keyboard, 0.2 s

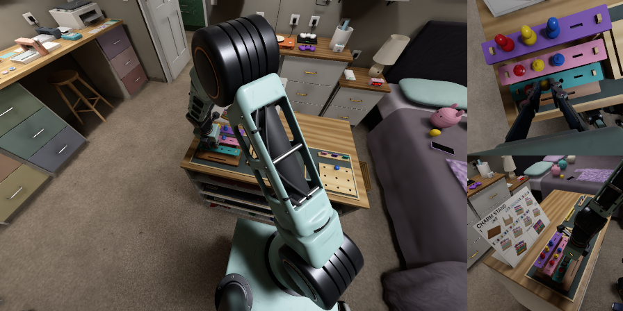R -103 638 498, 7 96 28, 97 0 -24, 23. Base. Camera 730, 0 83 56, 100 0 0

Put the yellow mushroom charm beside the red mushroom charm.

> f2 x23
